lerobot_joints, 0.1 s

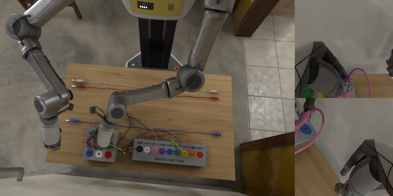R joints 33 61 -51 101 25 -51 39, 693 -397 102, 16 -25 -95, 96 27 9, 9, tips 16 33 134, 17 68 135, 7 47 80, -11 43 71. L joints 50 1 -64 71 3 -51 112, 681 -249 116, 12 -66 -74, -98 -18 0, 2, tips 16 -38 135, 17 -63 136, 7 -49 67, -11 -47 59. Torso joints 831. Base. Camera 748 27 1045, -31 -4 -95, -10 99 -1
{"right_j1.pos": 32.9, "right_j2.pos": 61.3, "right_j3.pos": -51.2, "right_j4.pos": 100.5, "right_j5.pos": 24.7, "right_j6.pos": -50.6, "right_j7.pos": 39.3, "right_grip.pos": 8, "right_thumb_x.pos": 15.6, "right_thumb_y.pos": 32.6, "right_thumb_z.pos": 133.9, "right_index_x.pos": 16.5, "right_index_y.pos": 68.4, "right_index_z.pos": 135.4, "right_middle_x.pos": 7.0, "right_middle_y.pos": 46.8, "right_middle_z.pos": 80.0, "right_ring_x.pos": -10.6, "right_ring_y.pos": 43.4, "right_ring_z.pos": 70.9, "left_j1.pos": 50.3, "left_j2.pos": 0.7, "left_j3.pos": -64.0, "left_j4.pos": 71.4, "left_j5.pos": 3.4, "left_j6.pos": -51.5, "left_j7.pos": 111.9, "left_grip.pos": 2, "left_thumb_x.pos": 16.4, "left_thumb_y.pos": -38.1, "left_thumb_z.pos": 134.7, "left_index_x.pos": 17.3, "left_index_y.pos": -63.2, "left_index_z.pos": 135.8, "left_middle_x.pos": 7.4, "left_middle_y.pos": -49.0, "left_middle_z.pos": 67.5, "left_ring_x.pos": -10.6, "left_ring_y.pos": -46.8, "left_ring_z.pos": 59.5, "t1.pos": 831.5, "forward.pos": 0.0, "left.pos": 0.0, "turn_left.pos": 0.0}

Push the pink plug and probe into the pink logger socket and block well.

{"right_j1.pos": 33.0, "right_j2.pos": 61.3, "right_j3.pos": -51.2, "right_j4.pos": 100.5, "right_j5.pos": 24.7, "right_j6.pos": -50.5, "right_j7.pos": 39.2, "right_grip.pos": 9, "right_thumb_x.pos": 15.3, "right_thumb_y.pos": 32.0, "right_thumb_z.pos": 134.1, "right_index_x.pos": 16.4, "right_index_y.pos": 68.1, "right_index_z.pos": 135.3, "right_middle_x.pos": 6.9, "right_middle_y.pos": 46.8, "right_middle_z.pos": 80.2, "right_ring_x.pos": -10.5, "right_ring_y.pos": 43.3, "right_ring_z.pos": 70.3, "left_j1.pos": 50.0, "left_j2.pos": 0.6, "left_j3.pos": -63.9, "left_j4.pos": 71.0, "left_j5.pos": 3.1, "left_j6.pos": -50.8, "left_j7.pos": 112.1, "left_grip.pos": 0, "left_thumb_x.pos": 18.4, "left_thumb_y.pos": -59.1, "left_thumb_z.pos": 126.7, "left_index_x.pos": 20.3, "left_index_y.pos": -42.2, "left_index_z.pos": 127.8, "left_middle_x.pos": 7.3, "left_middle_y.pos": -49.1, "left_middle_z.pos": 67.5, "left_ring_x.pos": -10.6, "left_ring_y.pos": -46.9, "left_ring_z.pos": 60.0, "t1.pos": 831.4, "forward.pos": 0.0, "left.pos": 0.0, "turn_left.pos": 0.0}
